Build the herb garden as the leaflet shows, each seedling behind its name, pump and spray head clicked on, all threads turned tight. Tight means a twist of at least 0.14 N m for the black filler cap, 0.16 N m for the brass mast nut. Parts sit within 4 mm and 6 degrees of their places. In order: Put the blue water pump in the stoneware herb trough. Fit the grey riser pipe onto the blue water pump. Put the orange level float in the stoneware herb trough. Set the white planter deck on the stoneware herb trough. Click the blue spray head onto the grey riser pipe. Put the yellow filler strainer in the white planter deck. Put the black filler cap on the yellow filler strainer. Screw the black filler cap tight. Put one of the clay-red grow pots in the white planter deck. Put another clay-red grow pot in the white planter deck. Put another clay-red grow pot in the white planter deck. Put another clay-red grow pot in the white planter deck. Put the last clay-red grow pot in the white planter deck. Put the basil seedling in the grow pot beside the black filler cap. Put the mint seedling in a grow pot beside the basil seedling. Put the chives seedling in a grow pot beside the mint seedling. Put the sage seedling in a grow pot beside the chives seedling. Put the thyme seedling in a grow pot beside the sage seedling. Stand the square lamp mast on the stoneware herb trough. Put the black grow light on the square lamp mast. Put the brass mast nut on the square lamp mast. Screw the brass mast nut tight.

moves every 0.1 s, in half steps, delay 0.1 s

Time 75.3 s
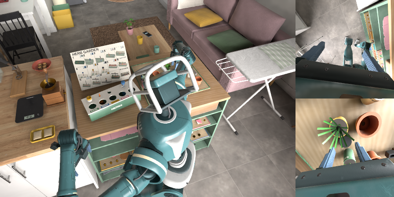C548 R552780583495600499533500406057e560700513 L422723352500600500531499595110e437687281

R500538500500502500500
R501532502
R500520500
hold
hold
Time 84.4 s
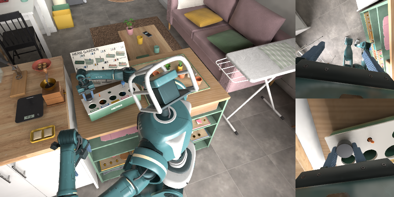C548 R393766489499600501595501531042e469714490 L422723352500600500531499595110e437687281

R500500500499604498500
R500500500499606498500
R500500500499606498500
R500500500499606498500
R500500500499606498500
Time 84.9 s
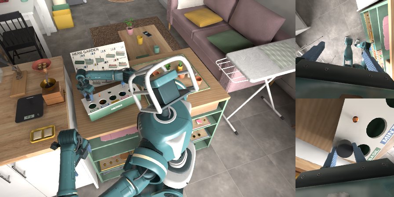C548 R393766490499600501579502438042e469715489 L422723352500600500531499595110e437687281

R500500500500598500512
R502500499500562500500
hold
R500500500497504499500
R500500500497494499500
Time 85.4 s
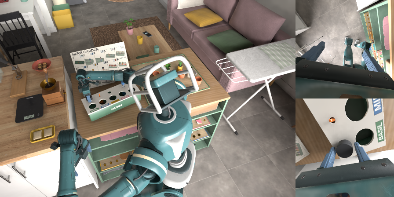C548 R393766489499600501533502406054e469716489 L422723352500600500531499595110e437687281

R500500500500454500500
R500500500500412500500
R500500500500394500500
R500500500501392502500
R500498500501390502500
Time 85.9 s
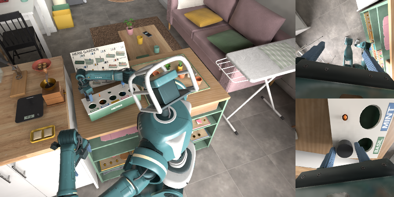C548 R393766489499600501576501435054e468715489 L422723352500600500531499595110e437687281

R500498500500390500500
R500500500500390500500
R500502500500392500500
R500500500500390500500
R500500500500390500500
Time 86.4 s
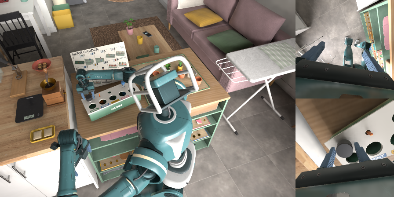C548 R393766490499600501592500540054e469713490 L422723352500600500531499595110e437687281

R499500498501390502500
R500500500501392502500
R500500500500392500500
R500500500500390500500
R500500500500390500500
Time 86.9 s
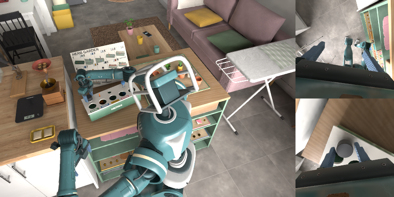C548 R393766490499600501514499599054e469712490 L422723352500600500531499595110e437687281

R500500500500392500500
R500500500500392500500
R500500500500390500500
R500500500500390500500
R500500500498392501500
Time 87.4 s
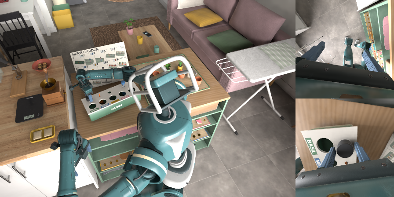C548 R393766489499600501423499564054e469711490 L422723352500600500531499595110e437687281

R500500500500392500500
R500500500500390500500
R500500500500390500500
R500500500500390500500
R500500500500390500500
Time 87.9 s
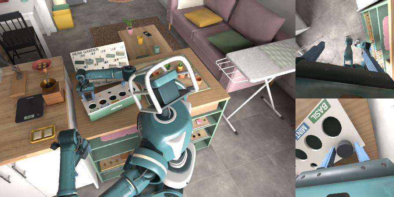C548 R393766490499600501405499469054e469710490 L422723352500600500531499595110e437687281

R500500500500398500500
R500500500500436500500
hold
hold
R500500500500500500482
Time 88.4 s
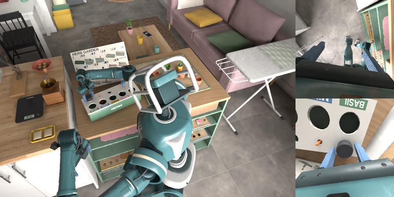C548 R393766489499600501439500421054e469710490 L422723352500600500531499595110e437687281

hold
hold
hold
hold
R500500500500500500493
R500500500500500500504
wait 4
R500500500500546500500
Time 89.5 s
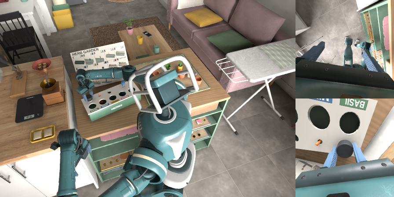C548 R393766490499600501439500421043e469710490 L422723352500600500531499595110e437687281

R500500500500592500500
R500500500500608500500
R500500500500608500500
R500500500500610500500
R500500500500610500500e499510498
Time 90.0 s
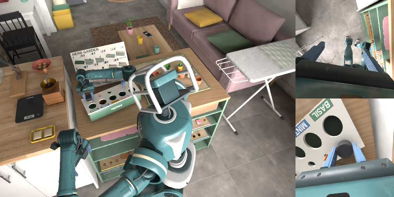C548 R393766489499600501400499502043e469711490 L422723352500600500531499595110e437687281

R500500500500608500500
R500500500500610500500
R500500500500610500500
R500500500499610498500
R502500499499608498500
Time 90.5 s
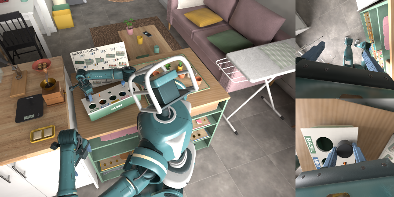C548 R393766490499600501449499586043e469712490 L422723352500600500531499595110e437687281

R502500499500608500500
R502500499500610500500
R500500500500610500500
R500500500500610500500
R500500500498608501500
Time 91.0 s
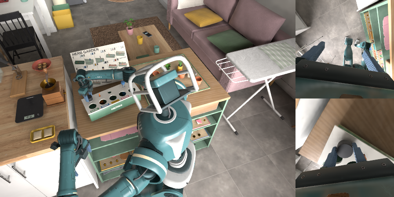C548 R393766489499600501537499593043e469713490 L422723352500600500531499595110e437687281

R500500500498610501500
R500500500500610500500
R500500500500608500500
R500500500500610500500
R500500500500610500500
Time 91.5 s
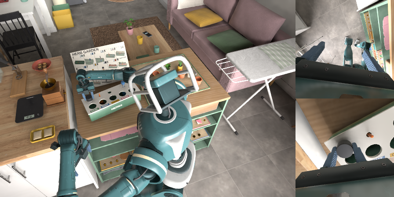C548 R393767490499600501600501507043e469714490 L422723352500600500531499595110e437687281

R500500500500610500500
R499500498500610500500
R498500501500610500500
R498500501500608500500
R500500500500602500512e499510496
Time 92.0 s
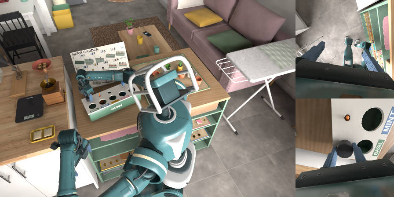C548 R393767490499600501559502419043e469715489 L422723352500600500531499595110e437687281

R500500500500564500500
R500500500500524500500
hold
R500500500500492500500
R500500500500454500500
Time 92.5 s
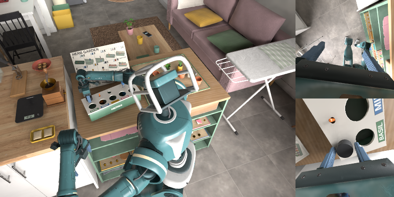C548 R393767489499600501535502406055e469717489 L422723352500600500531499595110e437687281

R500500500500414500500
R500500500500396500500
R500500500500392500500
R500500500500392500500
R500500500500390500500
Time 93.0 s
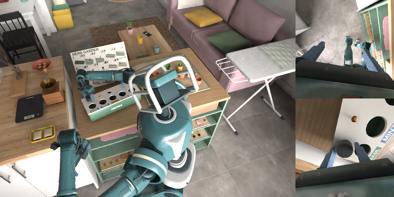C548 R393767489499600501595501470055e469715489 L422723352500600500531499595110e437687281

R500500500500390500500
R500500500500392500500
R500500500500392500500
R500500500498392501500
R500500500498392501500
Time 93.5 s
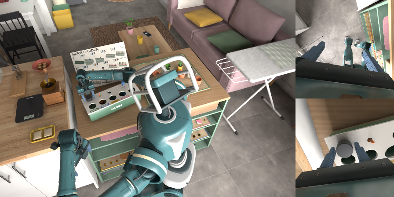C548 R393767489499600501576500565055e469714490 L422723352500600500531499595110e437687281

R500500500501392502500
R500500500501392502500
R500498500500392500500
R500500500500392500500
R499500498500392500500
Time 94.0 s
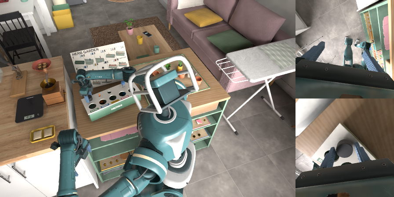C548 R393767490499600501496499600055e469713490 L422723352500600500531499595110e437687281

R500500500500390500500
R500500500500392500500
R500500500500392500500
R500500500500392500500
R500500500498392501500
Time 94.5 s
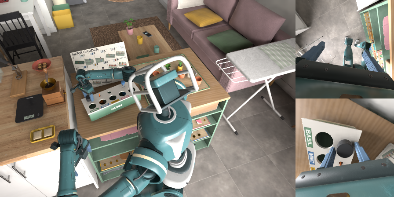C548 R393767490499600501409499541055e469711490 L422723352500600500531499595110e437687281

R500500500498390501500
R500500500501392502500
R500500500501392502500
R500500500500390500500
R500500500500400500500
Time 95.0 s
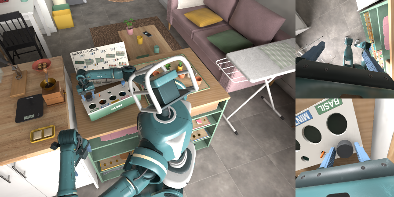C548 R393767490499600501412499453055e469711491 L422723352500600500531499595110e437687281

R500500500500436500500
hold
hold
R500500500500500500481
hold
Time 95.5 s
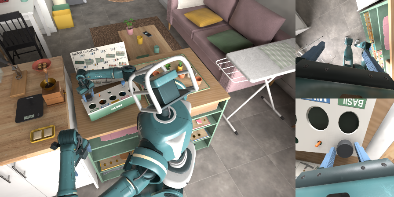C548 R393767490499600501436500423051e469710490 L422723352500600500531499595110e437687281

hold
hold
hold
hold
R500500500500544500504
R500500500500588500500
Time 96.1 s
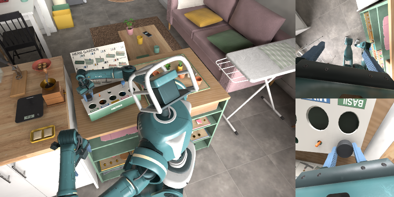C548 R393767490499600501427500431043e469711490 L422723352500600500531499595110e437687281

R500500500499606498500
R500500500499606498500
R500500500500608500500
R500500500500608500500
R500500500499608498500
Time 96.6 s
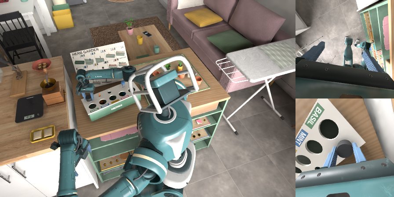C548 R393767490499600501403499524043e469711490 L422723352500600500531499595110e437687281

R500500500499606498500
R502500499499606498500
R502500499499606498500e499508498
R502500499499606498500
R500500500499608498500
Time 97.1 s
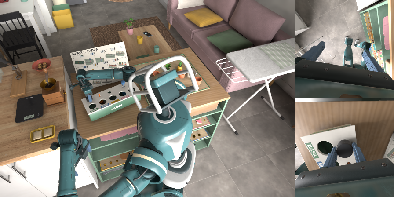C548 R393767490499600501466498594043e469713490 L422723352500600500531499595110e437687281

R500500500499608498500
R502500499499606498500
R502500499500606500500
R500500500498606501500
R500500500498606501500
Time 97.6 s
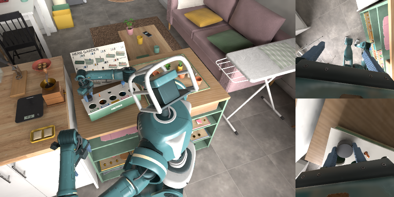C548 R393767490499600501553499585043e469713490 L422723352500600500531499595110e437687281

R499500498500606500500
R499500498500608500500
R500500500498606501500
R500500500500590500500
R500500500500574500500
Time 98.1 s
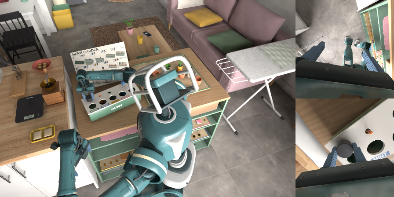C548 R393767490499600501600501505043e469714490 L422723352500600500531499595110e437687281

R500500500500568500500
R500500500500562500500
R500500500500540500500
hold
hold
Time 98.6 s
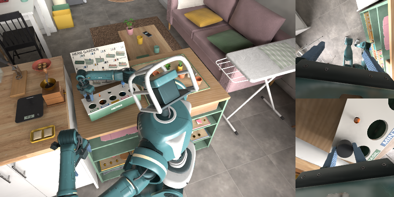C548 R393767489499600501591501458043e469715489 L422723352500600500531499595110e437687281

hold
R500500500500502500511
hold
hold
hold
R500490500
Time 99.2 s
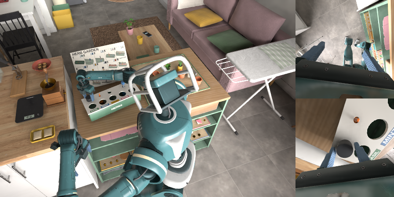C548 R393767489499600501590501457054e469715489 L422723352500600500531499595110e437687281

R500472500
R507458502e505490509
R518454509
R541458522500498500518
R570464533
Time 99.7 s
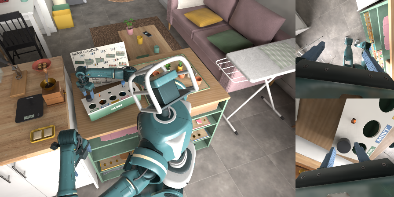C548 R395758491499600501590502457054e473712495 L422723352500600500531499595110e437687281

R595474544500498500500
R608478550499496498500
R613482552499496498500
R613482552
R614484554499496498500
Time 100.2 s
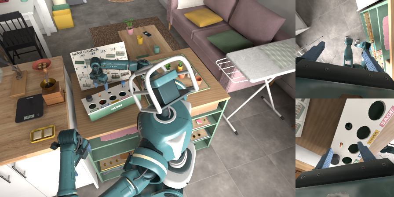C548 R422752503498600501591502459072e499713513 L422723352500600501531499595110e437687281

R612486555
R614488554499496498500
R613488552497496499500
R613488552497496499500
R613488552499496498500
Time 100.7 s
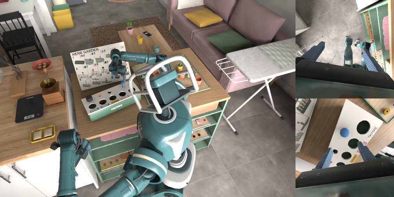C548 R451748518499600500593501462072e529708519 L422723352500600501531499595110e437687281

R614490554499496498500
R612494555499496498500
R609500554499496498500
R609508554500496500500
R609520554500496500500
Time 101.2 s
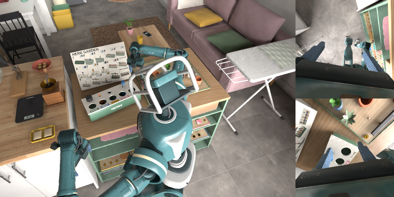C548 R482747534500600500594501466072e557698514 L422723352500600501531499595110e437687281

R607530552
R597550549499498498500
R585570545500498500500e535488478
R567584534500498500500
R544590523
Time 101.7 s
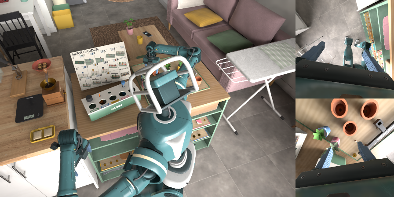C548 R506758546500600500595500468072e569692507 L422723352500600501531499595110e437687281

R525580512
R510556505
R503532501
R500514500
hold
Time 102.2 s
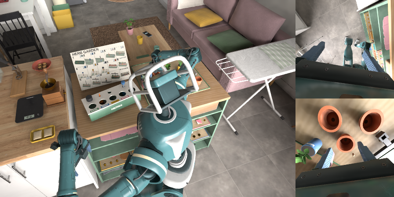C548 R512776550500600500595500469072e569692508 L422723352500600500531499595110e437687281

hold
hold
R501508497
R502520495501502502500
R502526495
R501524497
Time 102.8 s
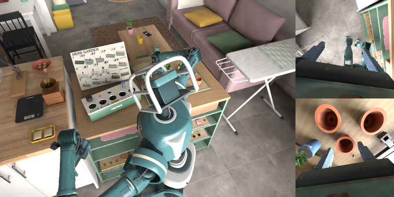C548 R513780549499600500595501468072e568692508 L422723352500600500531499595110e437687281

R500514500
hold
hold
R502500499500500500482
hold
hold
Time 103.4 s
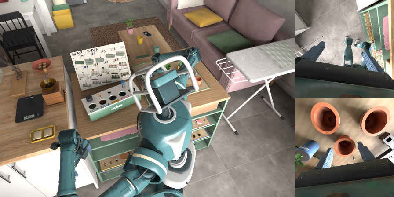C548 R513782549499600500595501468062e568692509 L422723352500600500531499595110e437687281

hold
hold
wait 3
R500480500
R499458498
R494428487
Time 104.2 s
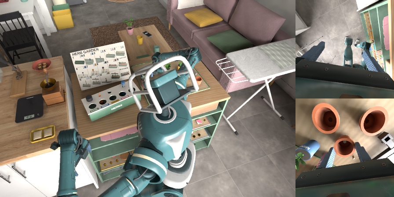C548 R513777549499600501595501468058e569691508 L422723352500600500531500595110e437687281

R488408470e527490480
R478402446
R466408425499500498500
R453424411
R439442402
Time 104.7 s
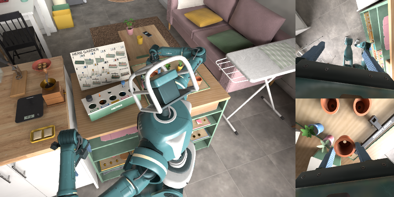C548 R505753533500600501595501468058e575688503 L422723352500600500531500595110e437687281

R425460403e467518526
R413472405e441534543
R401482413e419548555
R394490424
R388498432500500500500
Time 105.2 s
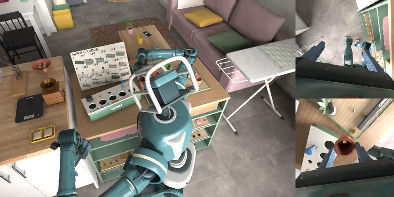C548 R482746509500600500595501468058e557697514 L422723352500600500531500595110e437687281

R382502439
R379504448
R378506453
R375508456
R374510458e366514480
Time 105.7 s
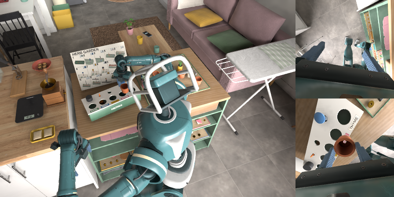C548 R450747494500600500595500468058e518712518 L422723352500600500531500595110e437687281

R372510459498500501500e376492472
R373510461e384482463
R375512460e386488452
R378516459
R387520460
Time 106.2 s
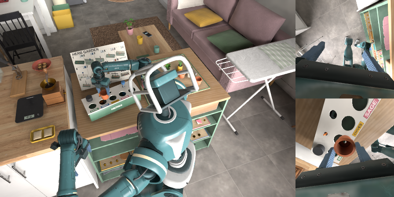C548 R416750482501600500595499467058e486710506 L422723352500600500531500595110e437687281

R402524461
R432526473
R461524484
R484516495
hold
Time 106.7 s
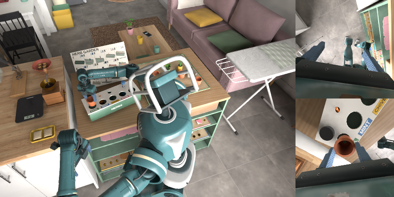C548 R400755475500600500595500468058e473711495 L422723352500600500531500595110e437687281

R499502503
hold
R500502500
R500514500501500502500
R498526501
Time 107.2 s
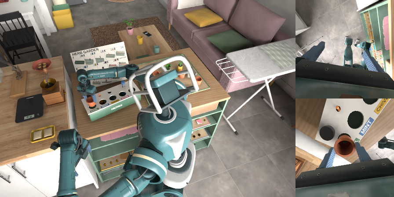C548 R400756475499600500595501468058e473712495 L422723352500600500531499595110e437687281

R498534501501500502500
R498536501
R500536500
R500536500
R500532500
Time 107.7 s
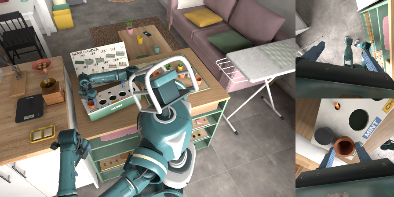C548 R400766476498600501595502468058e474716495 L422723352500600500531499595110e437687281

R500528500
R500516500
hold
R500502500
hold
R500502500500500500511
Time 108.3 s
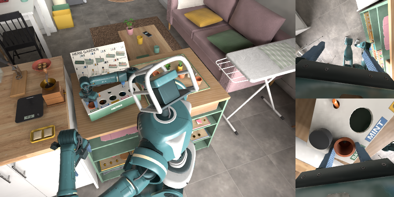C548 R400770476498600501595502468058e474718494 L422723352500600500531499595110e437687281

hold
hold
hold
R500496500
R500480500
R503460501
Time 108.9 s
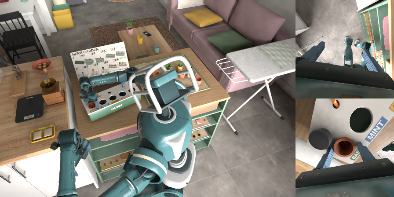C548 R400769476499600501595502468069e474717495 L422723352500600500531499595110e437687281

R514438510
R529430522500500500503
R555444545
R579466564
R595482575
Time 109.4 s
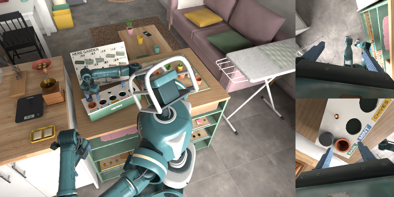C548 R408755483498600501595502468072e484712504 L422723352500600501531499595110e437687281

R601490580
R604494581
R604494581
R604494581
R602494582
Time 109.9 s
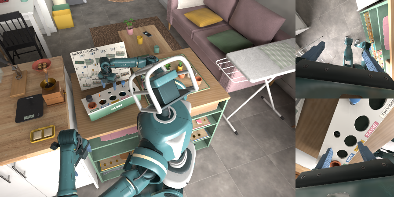C548 R435752504498600500595502468072e513710518 L422723352500600501531499595110e437687281

R602492582499500498500
R602492582
R602492582
R602494582
R601496580
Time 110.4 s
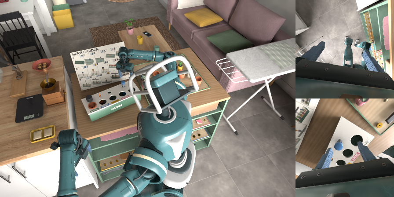C548 R463750527499600500595501468072e540704519 L422723352500600501531499595110e437687281

R601500580
R602504582
R602510582
R599518580
R597528579e537490485
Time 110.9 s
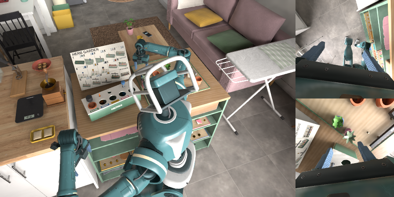C548 R490751550499600500595501468072e558698514 L422723352500600501531499595110e437687281

R591546575
R583562569
R567576553
R543582534
R521570518
